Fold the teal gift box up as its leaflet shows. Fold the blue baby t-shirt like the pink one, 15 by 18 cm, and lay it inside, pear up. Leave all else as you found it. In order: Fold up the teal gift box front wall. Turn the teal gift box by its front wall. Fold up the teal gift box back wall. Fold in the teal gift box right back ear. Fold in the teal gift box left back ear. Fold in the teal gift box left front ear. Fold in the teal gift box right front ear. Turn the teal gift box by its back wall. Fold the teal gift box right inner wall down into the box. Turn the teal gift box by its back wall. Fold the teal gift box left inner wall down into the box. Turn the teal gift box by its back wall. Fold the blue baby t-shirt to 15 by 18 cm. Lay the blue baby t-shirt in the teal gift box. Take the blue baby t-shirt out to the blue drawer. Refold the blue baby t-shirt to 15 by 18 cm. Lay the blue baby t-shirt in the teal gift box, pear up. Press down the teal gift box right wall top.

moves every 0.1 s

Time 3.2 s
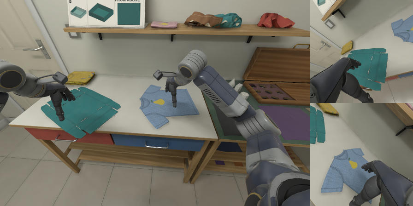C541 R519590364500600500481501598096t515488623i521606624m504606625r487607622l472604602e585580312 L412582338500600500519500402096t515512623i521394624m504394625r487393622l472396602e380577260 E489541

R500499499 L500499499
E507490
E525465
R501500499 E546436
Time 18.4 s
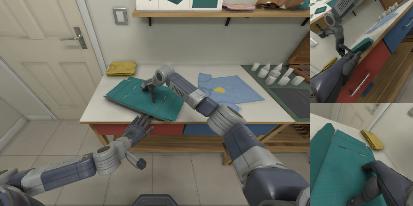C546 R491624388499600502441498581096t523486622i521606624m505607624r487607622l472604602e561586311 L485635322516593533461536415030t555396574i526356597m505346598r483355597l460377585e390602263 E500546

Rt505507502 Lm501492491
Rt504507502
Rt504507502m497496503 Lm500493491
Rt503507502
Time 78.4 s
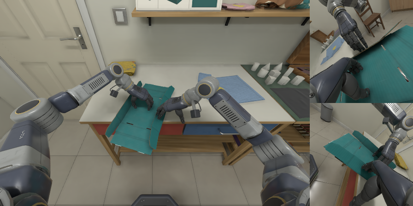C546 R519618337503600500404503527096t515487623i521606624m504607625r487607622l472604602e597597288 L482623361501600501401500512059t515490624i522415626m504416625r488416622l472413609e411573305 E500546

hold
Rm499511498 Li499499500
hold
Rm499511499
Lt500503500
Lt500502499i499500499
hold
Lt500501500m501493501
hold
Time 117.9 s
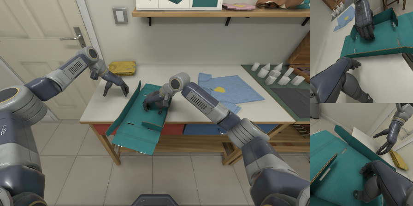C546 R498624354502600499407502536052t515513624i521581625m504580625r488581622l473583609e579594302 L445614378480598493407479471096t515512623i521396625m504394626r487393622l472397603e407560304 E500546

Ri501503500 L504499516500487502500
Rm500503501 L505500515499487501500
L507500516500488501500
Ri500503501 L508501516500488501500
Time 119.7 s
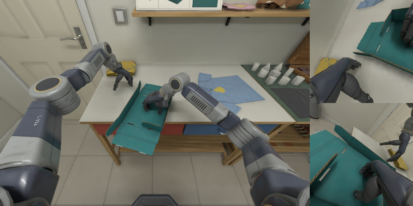C546 R497624354502600500407502537052t515513624i521581625m504580625r488581622l473583609e579594301 L452614395481597482431474432096t515512623i521396625m504394626r487393622l472397603e429559313 E500546

Ri499501500
hold
hold
R502512498
R503510498
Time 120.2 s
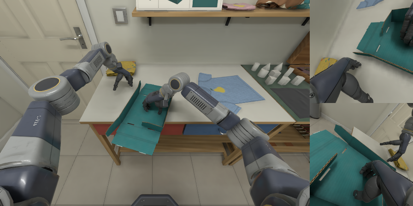C546 R497624354503600499407503536052t515513624i521581625m504581625r488581622l473583609e579594302 L452614395481597482431474432096t515512623i521396625m504394626r487393622l472397603e429559313 E500546

hold
R502510498
Ri500500501 L501500499
hold
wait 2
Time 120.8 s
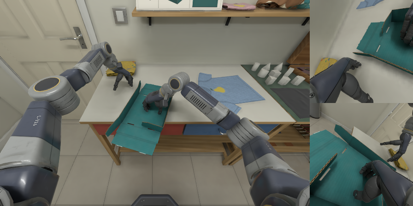C546 R498623354503600499407503536053t515513624i521581625m504581625r488581622l473583609e579594302 L452614395481597482431474432096t515512623i521396625m504394626r487393622l472397603e429559313 E500546

hold
hold
Ri499500501m500501501
Ri499499501
hold
Ri500499500
hold
hold
Rm501501501
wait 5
Ri499499500
Rm500501500
hold
hold
Ri500499500
R503510498 L500500499
L503500499500499500500
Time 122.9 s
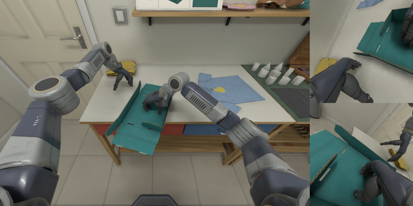C546 R498623354503600499407503536052t515513624i521581625m504581625r488581622l473583609e579594302 L452614395482597482431474432096t515512623i521396625m504394626r487393622l472397603e429559313 E500546

L509501499501498499500
Rm500501501 L515503499501498499500
L517504500501497500500
L519503500500497500500
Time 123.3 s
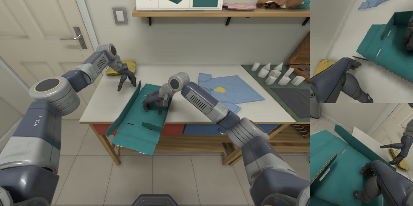C546 R498623354503600499407503536052t515513624i521581625m504581625r488581622l473583609e579594302 L459615395483597482434475429096t515512623i521396625m504394626r487393622l472397603e429559313 E500546

L519502500500497500500
Re498500501 L520501501500497500500e513497503
Ri500498501 L521499501500497500500
L521497500499498501500
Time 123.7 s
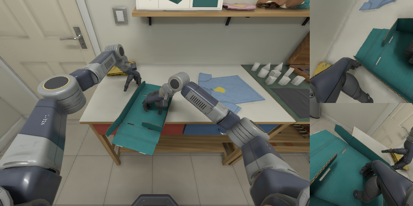C546 R498623354503600499407503536052t515513624i521581625m504581625r488581622l473583609e579594302 L467615396484597481437475426096t515512623i520396625m504394626r487393622l472397603e434558314 E500546

L521497497499499501500i501497499
L521497494499501501500
Rm500500501 L519496491498504502500
L518496490497507503500i501498499
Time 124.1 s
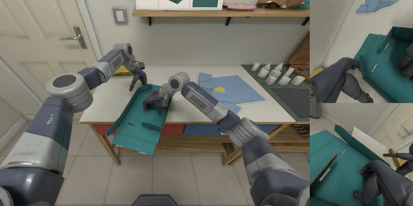C546 R498623354503600499407503536052t515513624i521581626m504581625r488581622l473583609e579594302 L476614393480596479435471429096t515512623i521394624m504394626r487393622l472397603e440557315 E500546

Ri500498500 L516497489497509503500
L513498489498510502500
L507499489499511501500
L504500489499511500500i501495498
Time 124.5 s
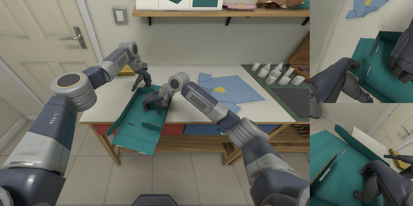C546 R497623354503600499407503536052t515513624i521580625m504580625r488581622l473583609e579594302 L480613389474595480426468441096t515512623i521397625m504394626r487393622l472397603e443557315 E500546

L502500489500511500500
Ri500498500 L502500489500511500500i501494498
L500501490500511499500
L499501489500511499500e490498499
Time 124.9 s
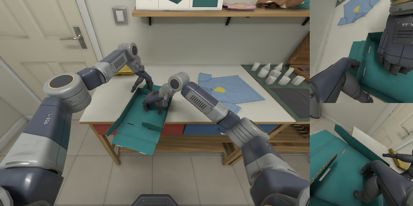C546 R497623354503600499407503536052t515513624i521580625m504580625r488581622l473583609e579593302 L481613384472595485417468454096t515512623i521392623m504394626r487393622l472397603e438557314 E500546

L497501488500511499500
L495501489500511499500
Ri500497501 L495501489500511499500i500501500
L494501489500511500500
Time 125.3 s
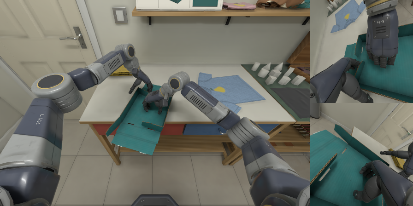C546 R497623354503600499407503536052t515513624i521580625m504580625r488581622l473583609e579593302 L479613380471595490410469469096t515512623i521392623m504394626r487393622l472397603e432557313 E500546

L493501490500510500500i500502501
L491501492500510500500
L491501493500510500500i500502501
L491501493500510500500i500502501
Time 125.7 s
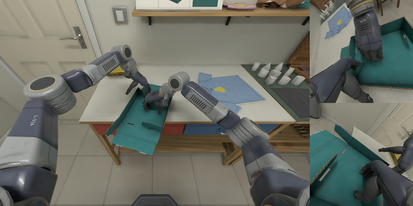C546 R497623354503600499407503536052t515513624i521580626m504580626r488581622l473583609e579593302 L475614377470595495406469483096t515512623i521393624m504394626r487393622l472397603e427557312 E500546

L490501493499509500500i500502501
Ri500497500 L489500494499509500500
L488500495500509500500
L486501496500509500500
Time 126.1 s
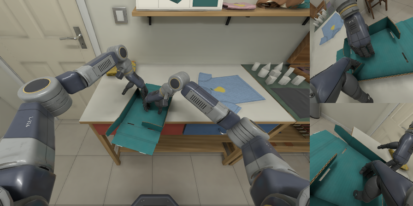C546 R497623354503600499407503536052t515513624i521580626m504580626r488581622l473583609e579593302 L470614375469595499405469496096t515512623i521394624m504394626r487393622l472397603e423558311 E500546

L485501497500508500500
Ri501498499 L489501497500506500500
L494500498500503500500
Rm499501500 Li500501501
